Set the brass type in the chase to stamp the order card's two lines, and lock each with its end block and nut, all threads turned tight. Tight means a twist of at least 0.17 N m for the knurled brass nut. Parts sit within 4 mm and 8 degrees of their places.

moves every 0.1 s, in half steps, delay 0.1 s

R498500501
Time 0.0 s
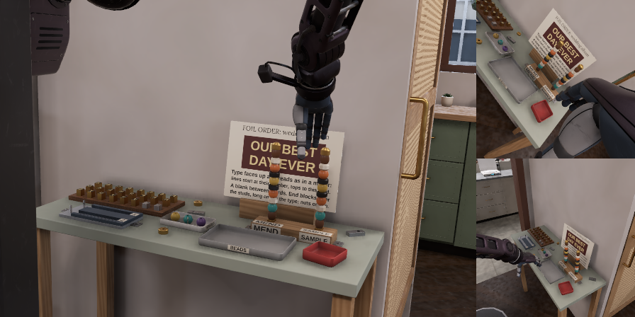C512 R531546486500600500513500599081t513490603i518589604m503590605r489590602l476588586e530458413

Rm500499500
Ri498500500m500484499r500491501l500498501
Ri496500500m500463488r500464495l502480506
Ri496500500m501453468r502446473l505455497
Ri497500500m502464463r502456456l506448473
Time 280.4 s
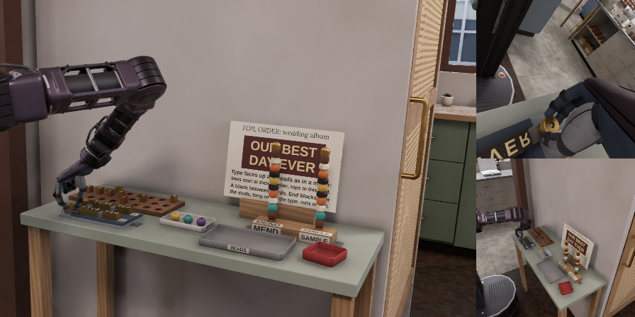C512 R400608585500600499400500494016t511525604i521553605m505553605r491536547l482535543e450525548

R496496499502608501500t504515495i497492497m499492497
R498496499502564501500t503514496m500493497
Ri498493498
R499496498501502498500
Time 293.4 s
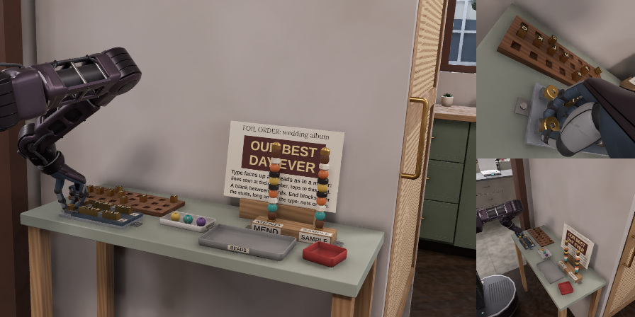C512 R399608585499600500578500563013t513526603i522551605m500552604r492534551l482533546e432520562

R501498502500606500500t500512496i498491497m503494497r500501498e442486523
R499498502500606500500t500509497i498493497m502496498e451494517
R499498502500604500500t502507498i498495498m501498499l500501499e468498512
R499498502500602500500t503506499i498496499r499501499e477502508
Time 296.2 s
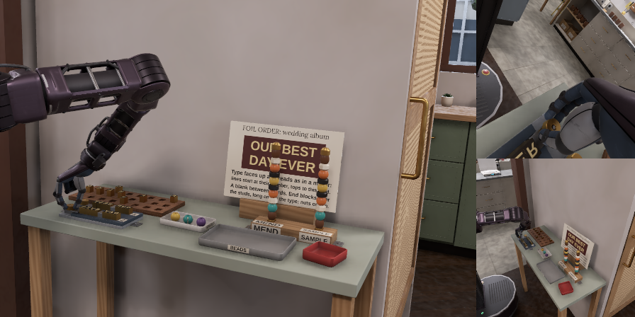C512 R400608584499600499400499502016t516525604i521551605m506557606r491536547l482535543e453524544

R498500506501500498500t497495500i500505500m501505500r500500501
Rt498495500i499506500m500504500l500499503
Rt499497500i499506499m499501499r500498505
Ri499504500r500499503l501498503
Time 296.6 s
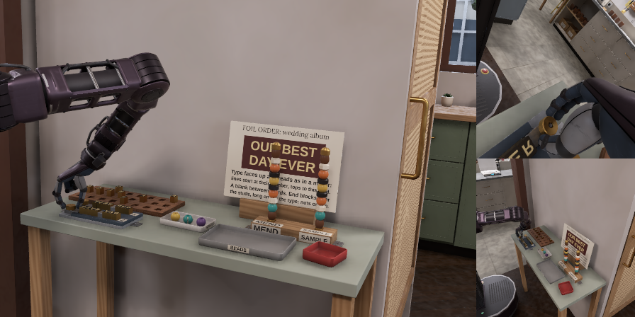C512 R400608586500600499400500503027t513520604i521557605m506561606r491536548l482534544e452523545

R498498499r500497504l501499504
R498492499i500500501r500498503
R499486498500490500500
R499486498500452500500r500500502l500500501
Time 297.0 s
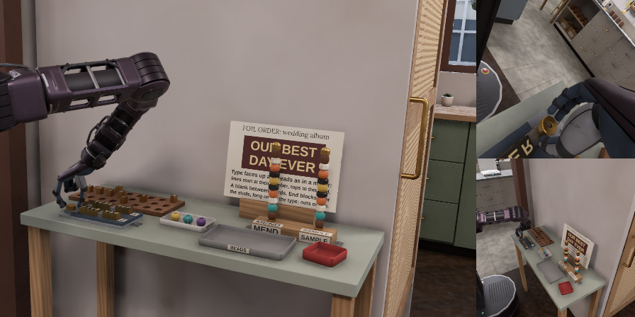C512 R400607586500600500400500502029t512519604i520560605m505560605r492533553l482533549e452523545

R498490499501414498500l500500501
R498494501500390500500
R497498503500384500500r500501501
R498500501500384500500
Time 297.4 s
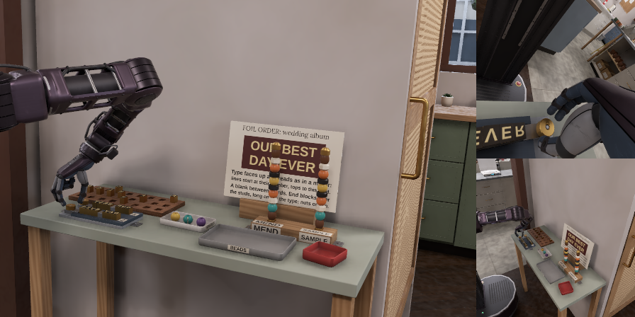C512 R400605585500600500415500448029t512519604i520560606m505560605r492533554l482533550e448526550

R498500499501386498500
R498500499501386498500e413476558
R496502501501396498500e404454554
R496510501499432498500
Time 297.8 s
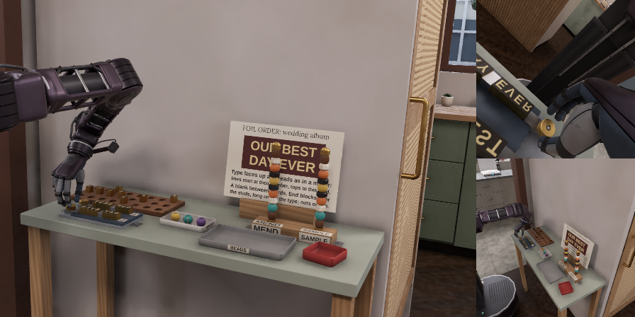C512 R401605586499600500474500403029t512519604i520560606m505560605r492534555l482533550e435527561

R496518499499470498500
R501516498
hold
hold
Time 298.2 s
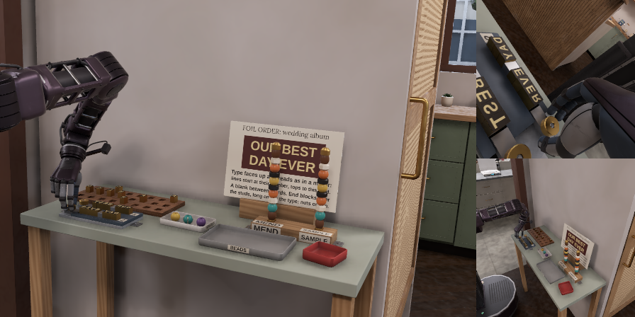C512 R400608586500600500496500400029t512519604i520560606m505560605r492534555l482533550e426524566

hold
R498500499
Ri500498499m500499500
Rt500510500i500494499m500490500
R497500497i500495500
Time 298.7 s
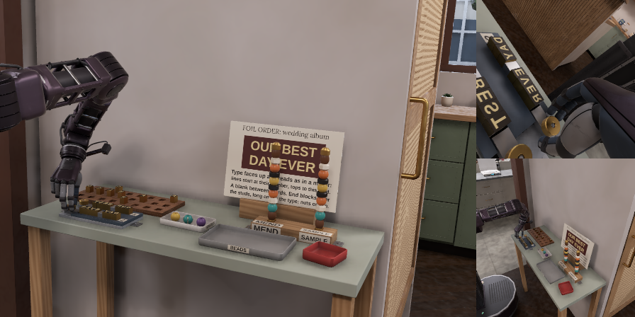C512 R400608586500600500496500400028t512519604i520559605m505560605r492534555l482533550e426525566

Rt500504500i500496500m500498500
Rt500498500i500496500m500502499
Rt500502499i500499500m500497499
Rt502521493i498492497m499487495r500500499l500500499
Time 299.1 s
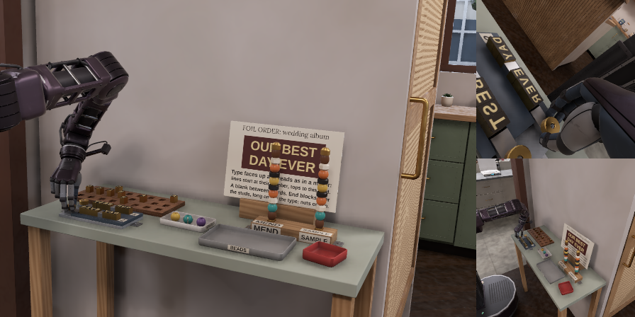C512 R400608585500600500495500400021t512523605i520554605m506557605r492534555l482533550e426525566

R498500499500508500500t504534485i497485494m499481492r500500497l501500498
R498498499500520500500t504534484i497484494m499482492
R498498499500530500500l501500498
R498498499502532501500t505534483m499482491r500500498l500500498
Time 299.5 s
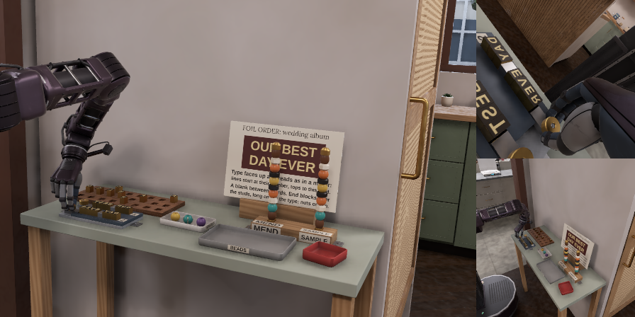C512 R400608586500600500487500401016t511525604i519553605m506555605r492534553l483533548e427525565

R496498499502532501500t507537480i498482493m499479490r500500498
R496498499500532500500t509539478i498481492m498478488r500500498l500500498e515496492
R496498499500534500500t511539477m499477488r500500498
R499498498500534500500t510536480i496484493m502481490r500500498l500501498
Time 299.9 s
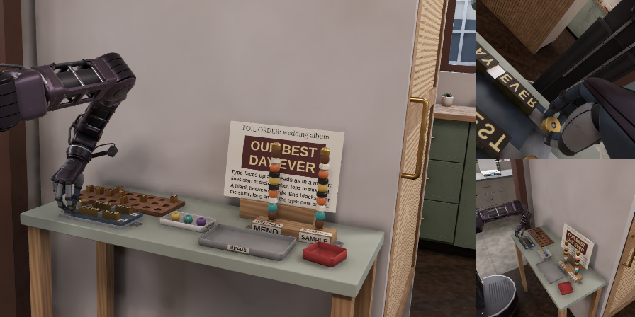C512 R400608586500600500466500406014t508526604i522551605m503554605r492533550l482533546e430525564

R499498496500534500500t510534483i495486494m500481491r500501498e533508480
R501498496500532500500t511531485i495487495m498482492l500501498
R501500498500532500500t511529487i496488495m496483492e533516480
R499498498500532500500t513526489i496490496m498485493r500501499l500501499
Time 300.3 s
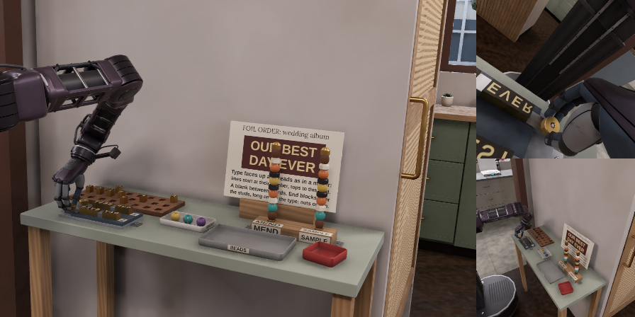C512 R400608585500600500446500416015t507526604i521552605m505555606r492534548l482534544e435526561

R497498497500526500500t512524491i497491497m500485494e528514481
Ri498492497m499485493
Rt512524490r499501499
Rt512525490i498491497
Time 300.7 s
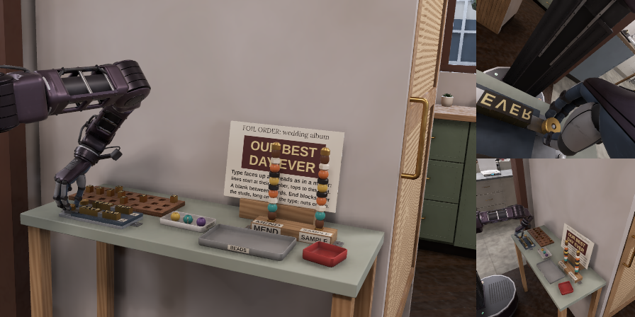C512 R401608585500600500435500424016t509525604i520552605m505555606r492535548l482535543e440528558

Rt512528488i498490496m500484492
Rt507521492i498492497m500488495
Rt494504499i500499500m500497499
R496498505t489487504i501504501m499503501
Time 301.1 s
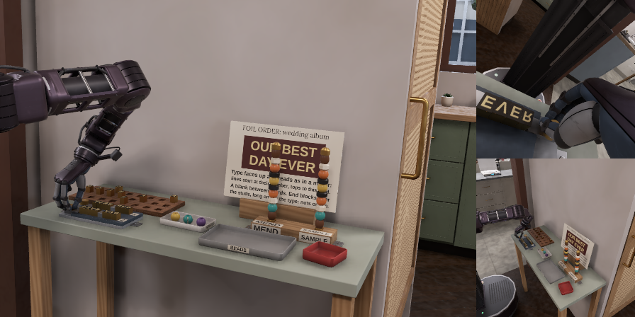C512 R401608584500600499435499424000t523539600i519549604m505553605r491536547l482535543e440528557

Rt489482504i501507501m500505501
Rt490480504i501508501m500507501r500500501
Rt488477504i500506501m500505500l500499503
Rt486475503i500504500m500502499r500498505
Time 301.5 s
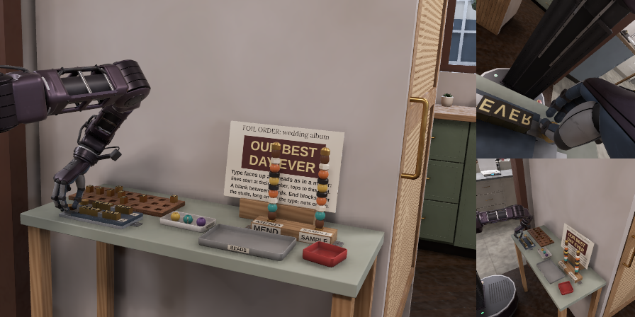C512 R400608584500600499435499424011t522535601i520556605m505559606r491536547l482535543e440528557

Rt484473503r500499503l501499505
Rt482471502
Rt482474500r500500502l500500502
R498500501500500500500t499499500l500500501
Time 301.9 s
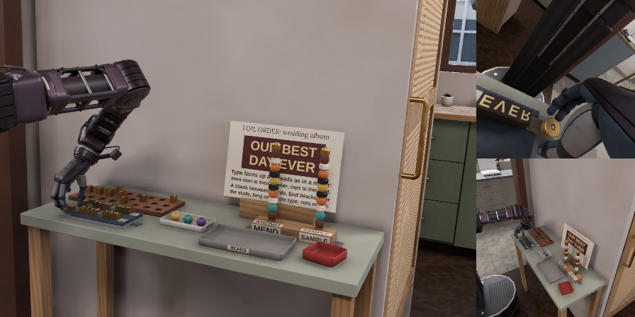C512 R400608585500600500435500424037t507510604i520559605m505560605r491534551l482533548e440528558

R498490499t506509501l500500501
R498482501500492500500t507512501r500500502l501499502
R496482501500460500500l500500501
R496490501500426500500t502504500r500500502
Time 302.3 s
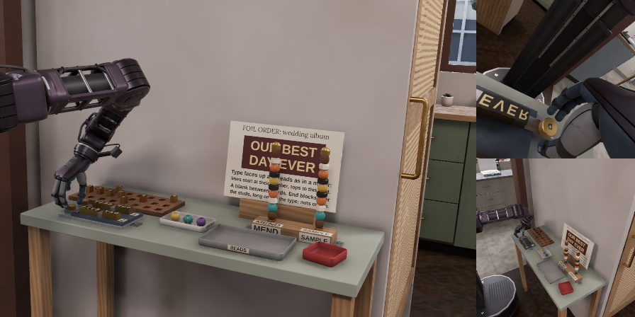C512 R400606585500600500438499422031t511517605i520559605m505560605r491534553l482533550e440527558

R496494501501406498500e435482540
R496500501501410498500r500500501l501500500e427466538
R498510501501442498500
R498520499500476500500
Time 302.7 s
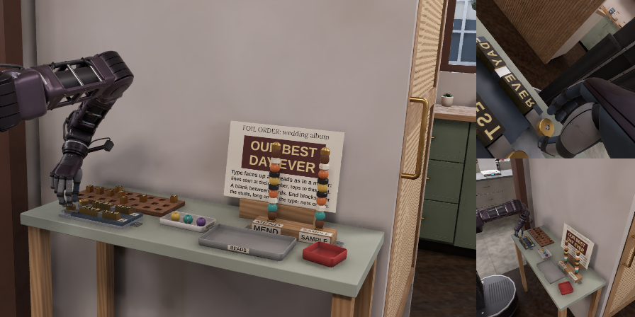C512 R400606586500600500491500400028t512519605i520559605m505560605r491534555l482533550e429524564

R501518498
hold
hold
hold
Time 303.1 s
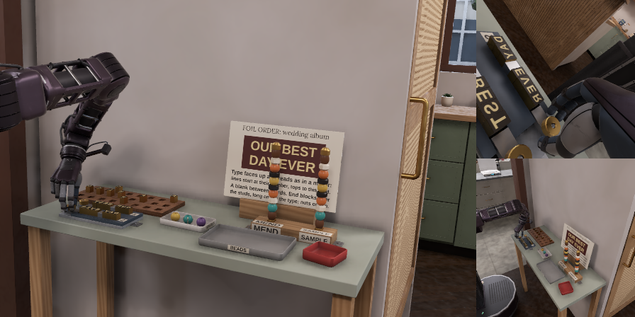C512 R400608586500600500496500400028t512519605i520559605m505560605r491534555l482533550e426525566

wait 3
R498498499
hold
hold
Rt500502500m501499500
Rt500506500i500491501m501490500
R497498497
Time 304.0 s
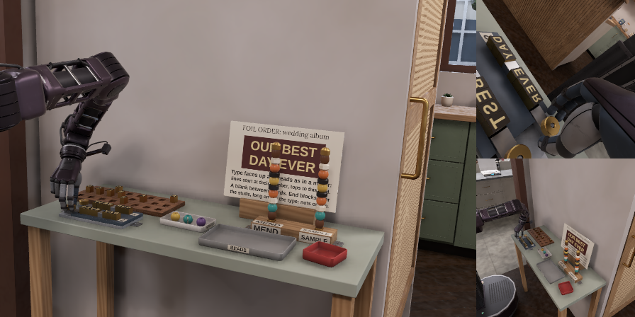C512 R400608586500600500495500400027t512520605i520559605m505559605r491534555l482533550e426525566

Rt500505500i499495500m500495500
Rt500502499i499497499
Rt502521493i498490496m499490495r500500499l500500499
Rt505535483i497482492m499482491r500500497l500500498
Rt506542475i496477489m498478487
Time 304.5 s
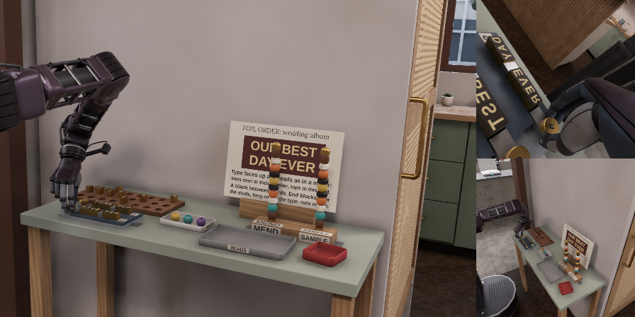C512 R400608585500600500495500400018t512523604i520553606m506554606r491534555l482533550e426525566

Rt506542474i496477489m498478487l501500498
Rm497477487r500500498l501500498
Rt506540476r500500498
Rt505538478i496479491m499479489r500500498l500500498
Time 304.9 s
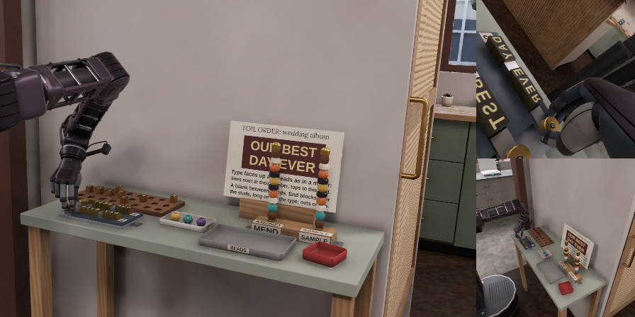C512 R400608585500600500495500400015t513526604i520552605m505554605r492534552l483533547e426525566

Rt505535481i497480492m499480490r500500498l500500498
R496498499500508500500t504533483i496483493m500482491r500500498
R497498497500520500500t503530486i494490496m500484493r500501498l500500498
R499498498500530500500t502526489i493492497m498486494l500501498
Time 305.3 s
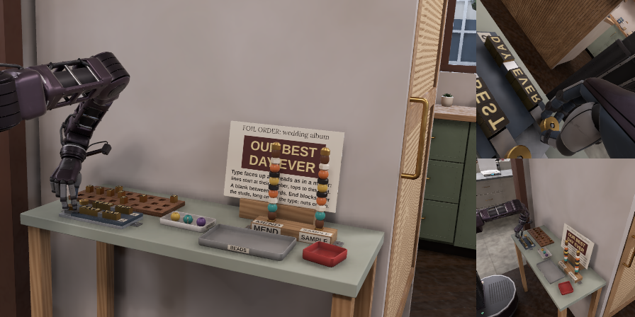C512 R400608586500600500492500400014t512525604i524548605m507555606r492534549l482533545e427525566

R497498497500532500500t504522491i496492497m497486494r500501499
R495498496500534500500t506521492i497493497m499487494r500501499e515496492
R492498498500534500500t507520493l500501500
R494498498500534500500t507521492i497493497m500485493
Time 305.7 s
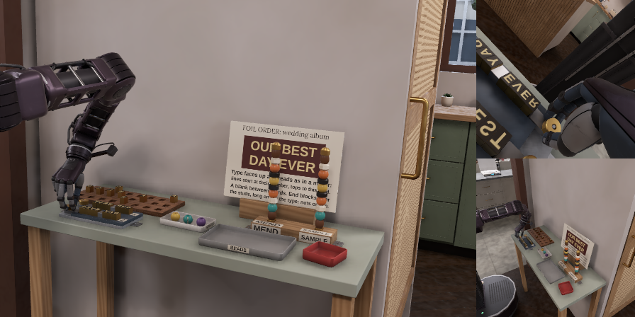C512 R401608585500600500471500404015t510525604i521549605m505555606r492535548l482534543e430525564

R494500498500534500500t507525490i496490496m499484493r500501499
R496498499500534500500t508528488i496488495m499483492e530510483
R496498499500534500500t508531485i497486494m499482491
R494498498500526500500t509532485m500481491
